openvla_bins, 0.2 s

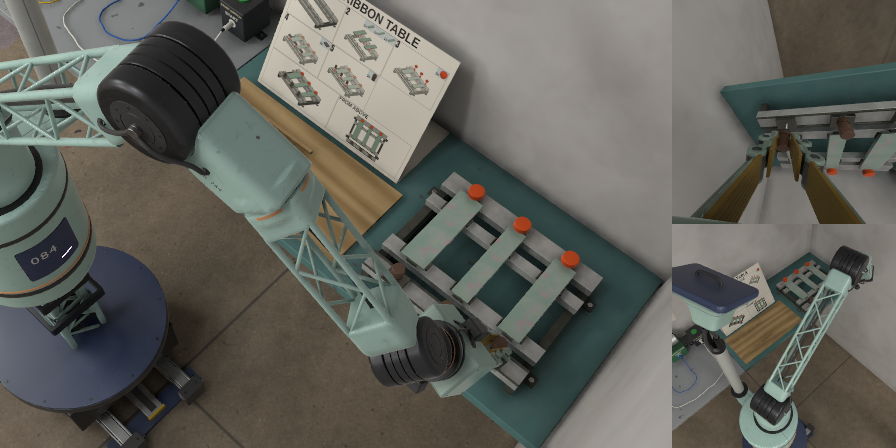R 276 215 1317, 52 12 84, -52 -74 42, 24. Base. Camera 1349, 5 -51 -86

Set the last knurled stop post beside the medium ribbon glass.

128 129 129 128 128 128 16 128 128 128
